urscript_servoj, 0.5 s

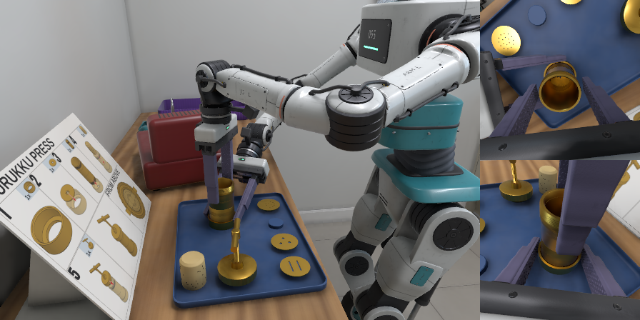R joints 53 7 -81 72 -127 24 0, 534 202 24, 36 77 -52, 90 -43 0, 69. L joints 70 33 -67 82 72 -99 24, 534 203 94, 0 0 -100, 34 94 0, 76. Torso joints 373. Base. Camera 477 911 461, 1 -92 -38, -100 0 -3
servoj([0.9187, 0.1149, -1.4107, 1.2539, -2.2122, 0.4191, 0.0073]) # right
rq_move(118) # right
servoj([1.2226, 0.5799, -1.1678, 1.4286, 1.2516, -1.7245, 0.4198]) # left
rq_move(104) # left
set_torso([0.373])
set_base([0.000, 0.000, 0.0000])

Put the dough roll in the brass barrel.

servoj([0.9184, 0.1138, -1.4098, 1.2544, -2.2164, 0.4228, 0.0095]) # right
rq_move(138) # right
servoj([1.2671, 0.5951, -1.1293, 1.4558, 1.2767, -1.7868, 0.4920]) # left
rq_move(148) # left
set_base([0.000, 0.000, -0.0001])
